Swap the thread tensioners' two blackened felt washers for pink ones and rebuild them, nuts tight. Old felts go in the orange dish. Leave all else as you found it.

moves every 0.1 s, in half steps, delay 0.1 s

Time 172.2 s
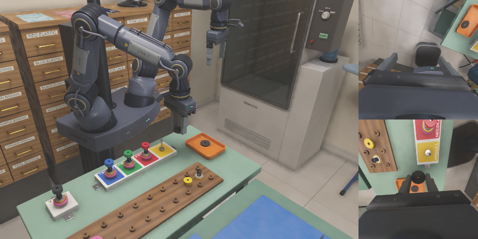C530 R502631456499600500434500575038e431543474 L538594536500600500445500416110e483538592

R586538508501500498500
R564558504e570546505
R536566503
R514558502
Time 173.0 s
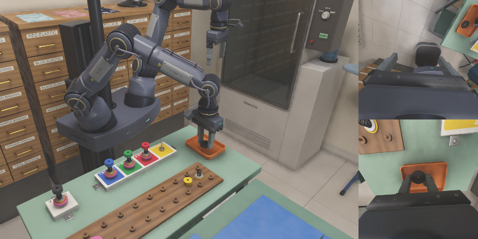C530 R523647457500600500434500575038e453557475 L538593536500600500445500416110e483538592

R497500501
R497512501
R497524501
R497530501
R497528501500500500510
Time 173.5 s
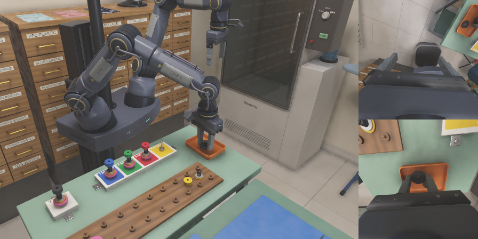C530 R523650458500600500434500575038e454558474 L538593536500600500445500416110e483538592

R498516499500500500509
hold
hold
hold
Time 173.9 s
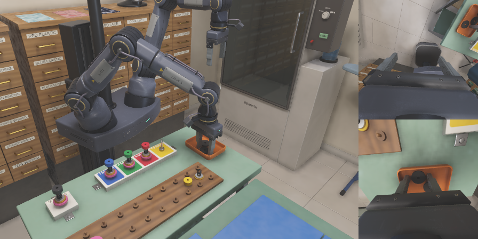C530 R523654457500600500434500575048e455559474 L538593536500600500445500416110e483538592

R497498501
hold
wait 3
R497482501
R497464501
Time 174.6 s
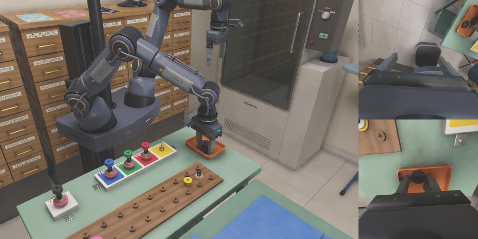C530 R523654457500600500434500575047e455559474 L538593536500600500445500416110e483538592

R497452501
R495450496
R485456480500494500500
R469468462500486500500
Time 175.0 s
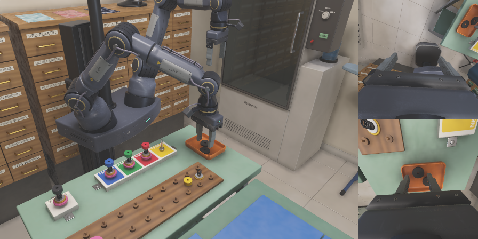C530 R522644457500600500433500575047e452556475 L538593536500600500445500416110e483538592

R451484439500482500500
R439494425500480500500
R432498417500480500500
R434498418500480500500
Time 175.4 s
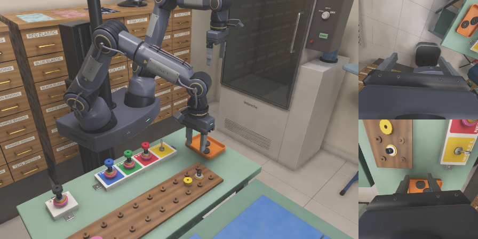C530 R512641443500600500424500565047e444553468 L538593536500600500445500416110e483538592

R434498418500478500500
R434498418500478500500
R434500418500480500500
R434500418500480500500
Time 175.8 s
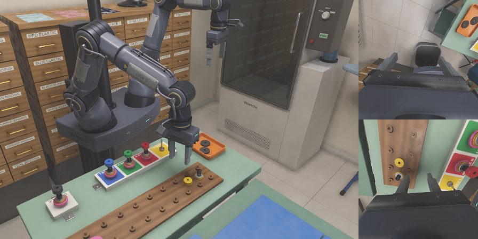C530 R497641424500600500414500551047e435552460 L538593536500600500445500416110e483538592

R435498421498480499500e474504475
R435496419498480499500
R435498419500480500500
R435500419499480502500
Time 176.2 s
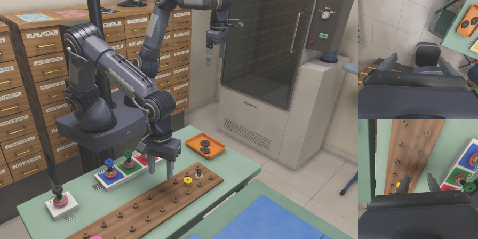C530 R484641407500600500408500538047e428553454 L538593536500600500445500416110e483538592

R432500417499478502500
R435498421500478500500
R435498421500480500500
R435498419498480499500
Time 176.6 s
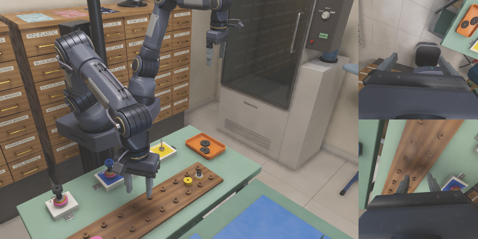C530 R469641388500600500403500523047e423557447 L538593536500600500445500416110e483538592

R434498418498478499500
R434500418500478500500
R436502421500480500500
R442506428498480499500
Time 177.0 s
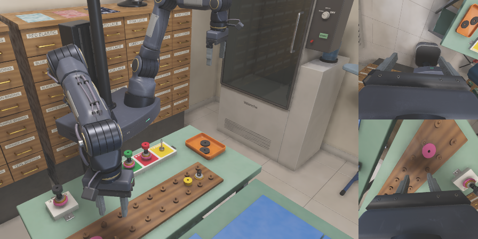C530 R455641370500600501400500507047e419564439 L538593536500600500445500416110e483538592

R455514445498482499500
R468522464500486500500
R484514482499492502500
hold
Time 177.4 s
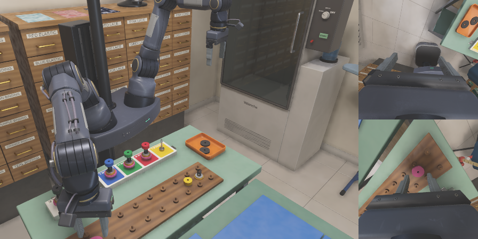C530 R446645359500600501400500495047e417573431 L538593536500600500445500416110e483538592

hold
hold
hold
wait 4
R501504503490500493500
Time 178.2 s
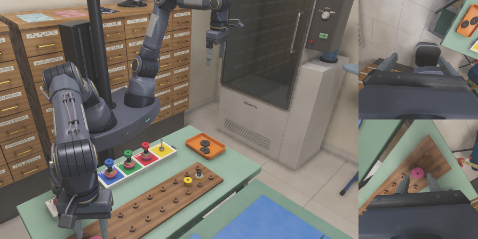C530 R446645359500600500400500494047e417574431 L538593536500600500445500416110e483538592

R501510503481500489500
R499510506476500489500
R500512504478500490500
R502520501487500494500
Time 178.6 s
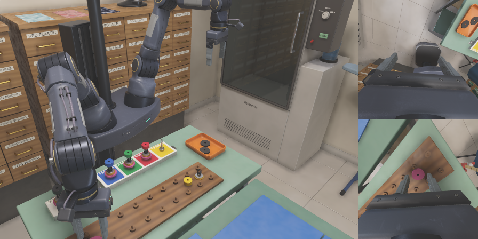C530 R447647359505599488400505494047e413567435 L538593536500600500445500416110e483538592

R502528496
R501520498
hold
hold
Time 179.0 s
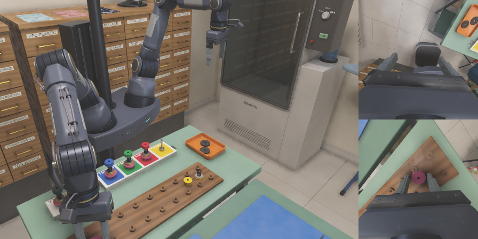C530 R447652358508598483400507494047e412566435 L538593536500600500445500416110e483538592

R499496502498500499485
hold
R499498502500500500500
hold
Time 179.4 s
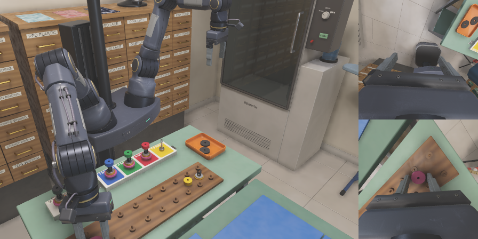C530 R447652358508598482400507494047e412566436 L538593536500600500445500416110e483538592

hold
hold
hold
R499496502500500500493
R499496502500500500504
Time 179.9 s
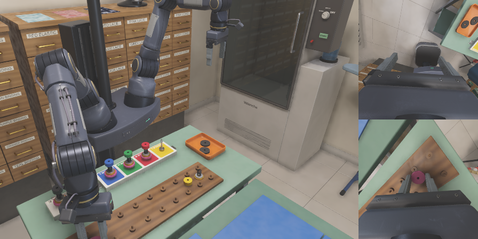C530 R447652358508598483400507494038e412566435 L538593536500600500445500416110e483538592

hold
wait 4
R497468507
R494436513
R496416514503508499500
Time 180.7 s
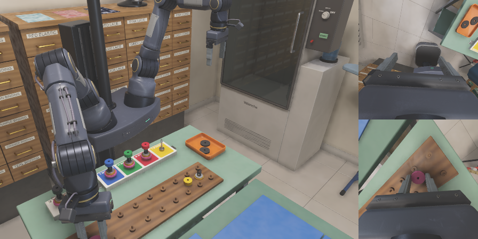C530 R447649359508598483400507494038e411565436 L538593536500600500445500416110e483538592

R500420511504516500500
R509434524504518500500
R516454547505520498500
R527474573505522498500
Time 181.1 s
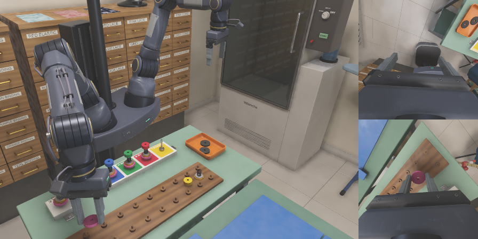C530 R447633362507599484400508503038e411559441 L538593536500600500445500416110e483538592

R533490593507522499500e504456550
R539498605507522499500e503458552
R541498606506522501500
R539498605506524501500
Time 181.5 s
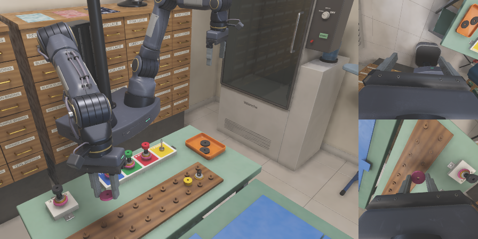C530 R454630380506599488402508520038e410550451 L538593536500600500445500416110e483538592

R540498603507524499500
R538498602507524499500
R538498602506522501500
R540500603506522501500
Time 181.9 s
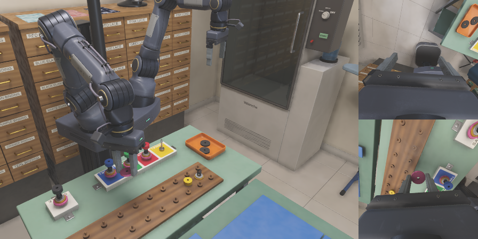C530 R463630402504600491407507537038e409544460 L538593536500600500445500416110e483538592

R540500603504524500500
R540498603504524500500
R539498600506522501500
R540498603506524501500
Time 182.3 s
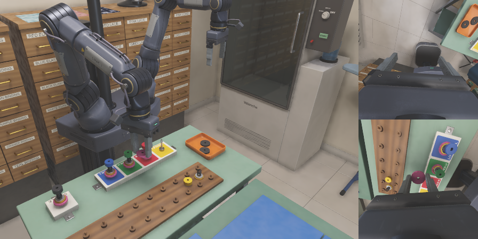C530 R471630424503600494415506553038e408541466 L538593536500600500445500416110e483538592

R538500602506524501500
R534504596506524501500
R533510589505522502500
R521524560504518502500
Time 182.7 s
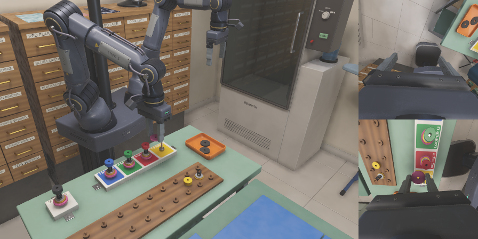C530 R480631446501600498426503567038e411540469 L538593536500600500445500416110e483538592

R511534534504516502500
R501522512
R498508504
hold
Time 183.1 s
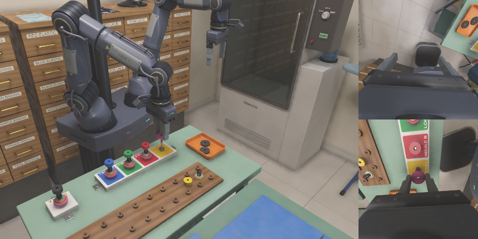C530 R483636454499600500433500575038e416541470 L538594536500600500445500416110e483538592

hold
R500498500
hold
R498500499
R498506499
R498510499
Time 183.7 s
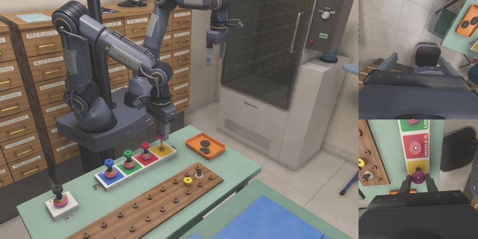C530 R483637454500600500433500575038e416541470 L538593536500600500445500416110e483538592

R498508499
R497508501
R497508501
hold
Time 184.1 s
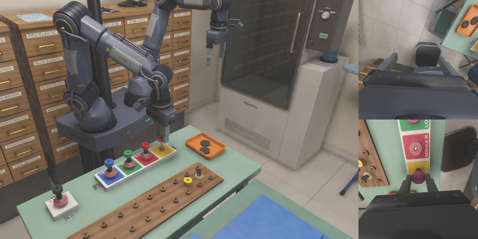C530 R483639454500600500433500575038e417541469 L538593536500600500445500416110e483538592

hold
R499500502
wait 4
R496500500
hold
hold
